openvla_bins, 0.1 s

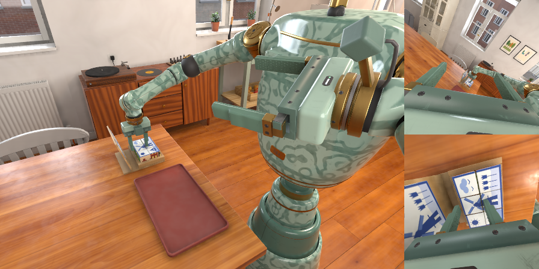R -274 48 1022, -1 84 54, 87 -26 42, 53. L 60 -71 333, -79 -27 56, 57 -66 49, 110. Base. Camera 649, 0 -85 -53

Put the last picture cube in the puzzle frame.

128 123 125 128 128 128 123 128 128 128 128 128 128 255 128 128 128
